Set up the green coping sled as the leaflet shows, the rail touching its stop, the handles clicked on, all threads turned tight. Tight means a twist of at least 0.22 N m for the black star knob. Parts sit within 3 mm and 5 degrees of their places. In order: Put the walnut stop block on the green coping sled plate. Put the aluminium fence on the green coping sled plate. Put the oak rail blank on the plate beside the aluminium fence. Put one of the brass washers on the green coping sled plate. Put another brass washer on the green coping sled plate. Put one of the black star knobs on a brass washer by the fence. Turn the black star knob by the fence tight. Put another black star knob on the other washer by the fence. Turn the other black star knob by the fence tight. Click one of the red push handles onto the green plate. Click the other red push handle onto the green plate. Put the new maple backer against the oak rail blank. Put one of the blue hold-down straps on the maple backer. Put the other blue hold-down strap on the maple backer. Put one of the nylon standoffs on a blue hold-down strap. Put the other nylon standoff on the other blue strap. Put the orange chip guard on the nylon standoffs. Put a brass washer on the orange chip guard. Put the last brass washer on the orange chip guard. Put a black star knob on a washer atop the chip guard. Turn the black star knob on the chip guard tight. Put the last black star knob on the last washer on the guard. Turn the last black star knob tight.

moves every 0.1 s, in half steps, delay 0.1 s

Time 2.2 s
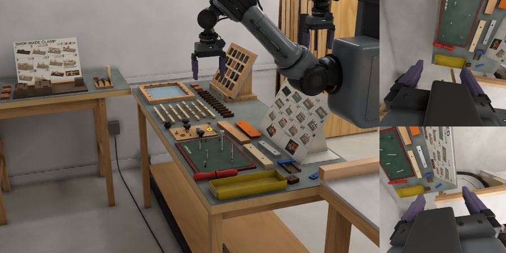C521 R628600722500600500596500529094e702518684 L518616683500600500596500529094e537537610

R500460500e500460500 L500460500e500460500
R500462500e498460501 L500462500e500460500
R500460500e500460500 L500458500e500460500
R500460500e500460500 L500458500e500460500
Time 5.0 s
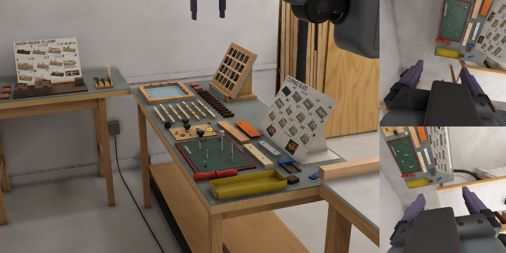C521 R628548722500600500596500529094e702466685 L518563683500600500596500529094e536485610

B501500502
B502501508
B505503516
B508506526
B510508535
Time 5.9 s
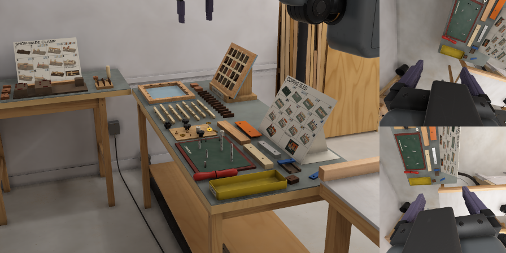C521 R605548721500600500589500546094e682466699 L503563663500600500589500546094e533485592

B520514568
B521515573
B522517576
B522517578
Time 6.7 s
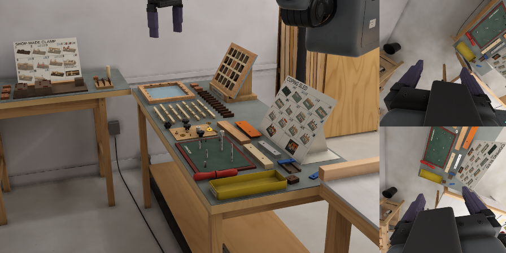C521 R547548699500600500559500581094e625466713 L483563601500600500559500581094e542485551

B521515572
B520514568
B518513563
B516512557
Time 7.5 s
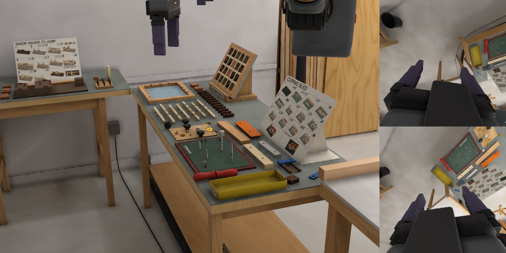C521 R513548664500600500526500597094e583466706 L488563550500600500526500597094e560485525

B505503517
hold
hold
hold
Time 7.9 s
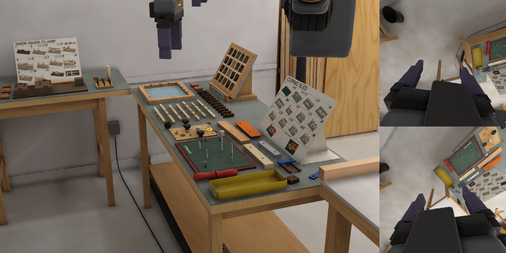C521 R510548659500600500522500598094e580466705 L490563544500600500522500598094e562485523

hold
hold
hold
R498504499500502500500
R496510498498506499500
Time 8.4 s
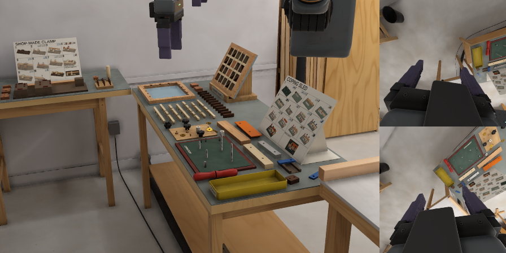C521 R510548659500600500523500597094e579466705 L490563544500600500522500598094e562485523

R497514496498510499500
R496518494497512496500
R495524493497516496500
R493530492497518496500
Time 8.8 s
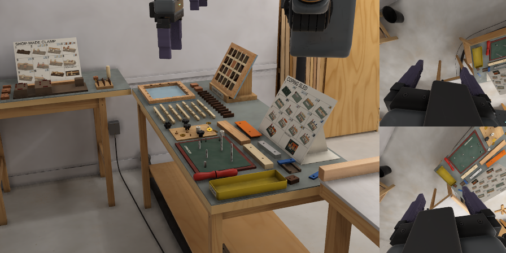C521 R509552658502600498532501595094e575468707 L490563544500600500522500598094e562485523

R492534489496522496500
R493538488494526495500
R493544488495528493500
R494548486495532493500
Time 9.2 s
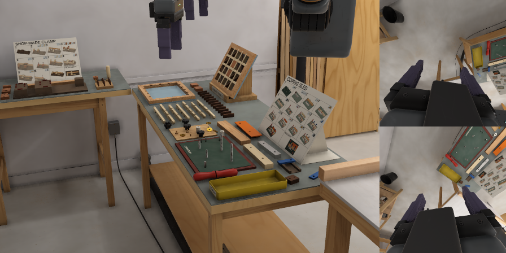C521 R507561656506600494550503587094e567472709 L490563544500600500522500598094e562485523

R495552482495536491500
R496556480494538490500
R497562479495542488500e453538515
R500564478495546487500
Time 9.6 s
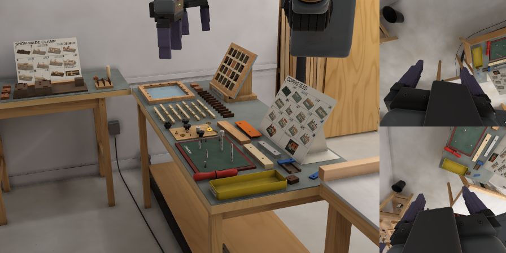C521 R507574651511599488573501568094e556480713 L490563544500600500522500598094e562485523

R503568477494548486500
R506570474495550484500
R510574471496554480500
R512576470497556479500
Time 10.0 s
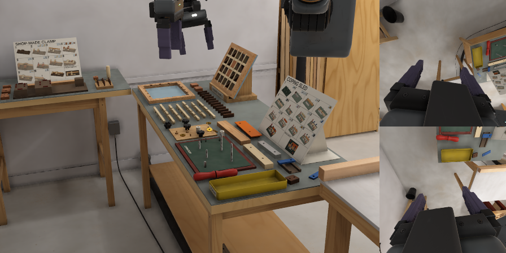C521 R508590645517596479593491535094e544493716 L490563544500600500522500598094e562485523

R517576470498558477500
R520576468499560475500
R524576465500564473500
R528576465502566470500
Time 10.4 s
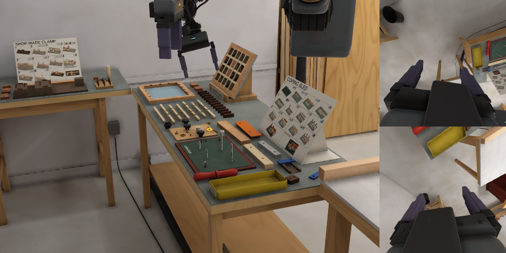C521 R512607638523592469595472489094e534511720 L490563544500600500522500598094e562485523

R535578466503566466500
R538578463504568464500
R541574462506568461500e481608515
R546574465509570460500e490614515
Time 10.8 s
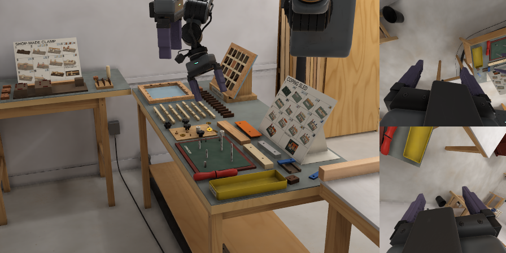C521 R521624630530586459566450444094e529533723 L490563544500600500522500598094e562485523

R551572465510568458500e496612513
R561566463505558458500e506608514
R569562460497544461500e516608517
R573560460486532469500e525610521
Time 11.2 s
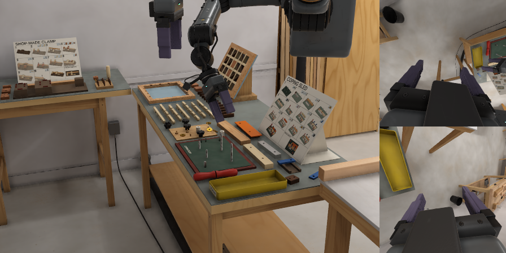C521 R534639622535577447518439423094e530558726 L490563544500600500522500598094e562485523

R563560462479524483500e537604529
R553562466476522495500e548606533
R548562470477524502500e559602534
R549560477481528502500e566596533
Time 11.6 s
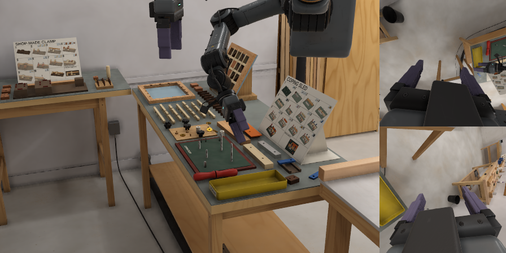C521 R547653614529564429499426433094e540581732 L490563544500600500522500598094e562485523

R553556484486530502500e573588532
R555554492491530500500e579582530
R555552496495532497500e583574526
R539544497498542495500e585566522
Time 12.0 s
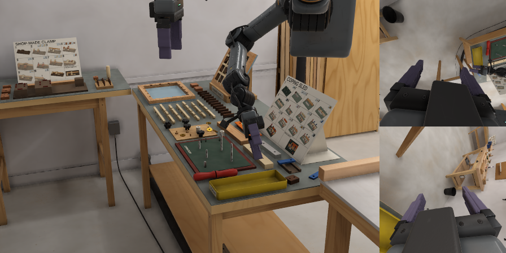C521 R559665611512558420483422440094e557599738 L490563544500600500522500598094e562485523

R504526496503560490500e581556516
R470512503504578482500e576548509
R455506518504586473500e572540504
R461510539507586468500e568536502
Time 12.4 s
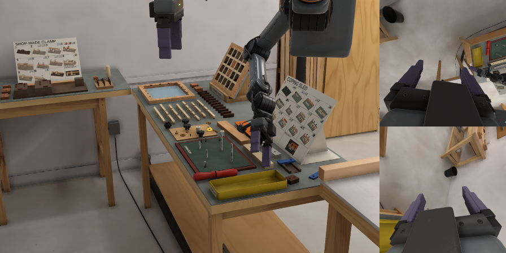C521 R556669613477562425443429459094e574610741 L490563544500600500522500598094e562485523

R472516553508584466500e566532501
R488520565507582463500e566526501
R506524574507578463500e563522500
R519528579510574462500e558518500
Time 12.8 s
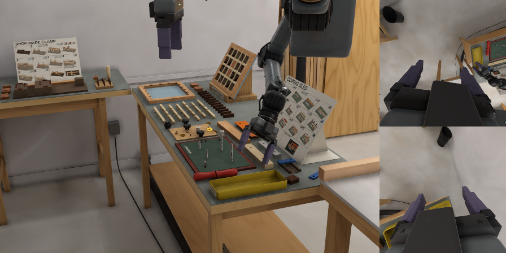C521 R553674627457576450413451501094e588616742 L490563544500600500522500598094e562485523

R533528579510570462500
R545526576510564462500
R555522570510560462500
R559518565509556464500
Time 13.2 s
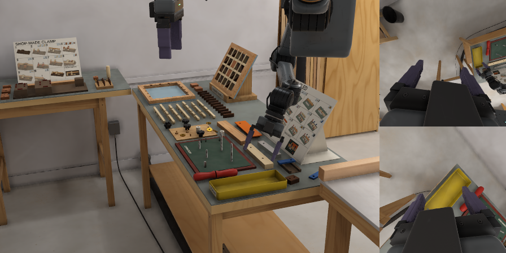C521 R563680644464591477413477543094e601619742 L490563544500600500522500598094e562485523

R562516555508550466500
R565512550509546469500
R562508542509540473500
R554504536508534475500
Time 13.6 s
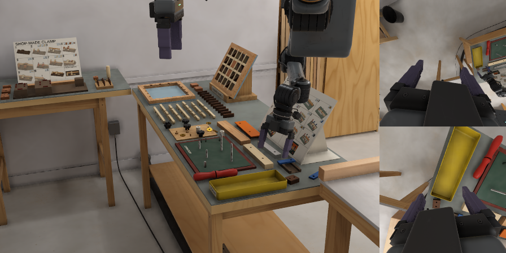C521 R578682655482598493430493571094e609619742 L490563544500600500522500598094e562485523

R551502528507530477500
R546502520505524480500e515502496
R534500517505518485500e509502495
R528498512504514488500e508500497
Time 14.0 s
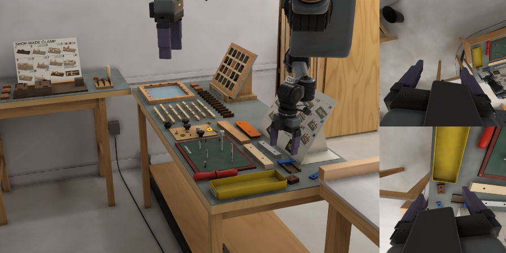C521 R588683660497600499444499583094e614619742 L490563544500600500522500598094e562485523

R516500508504510493500
R509500504
hold
hold
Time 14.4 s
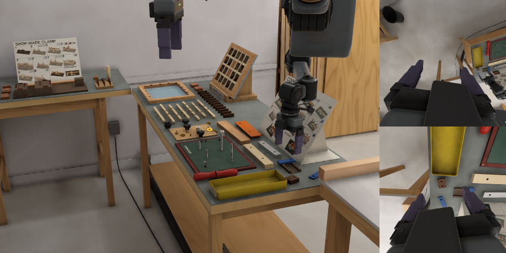C521 R591682661500600500448500585094e614619742 L490563544500600500522500598094e562485523

hold
R503516499498500499466
R506534501
R517556502
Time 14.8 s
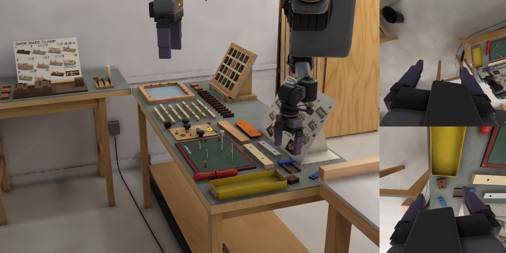C521 R592686661501600500448501585093e621619739 L490563544500600500522500598094e562485523

R516574504
R523586507
R522584509e587484450
R517562506e545488471
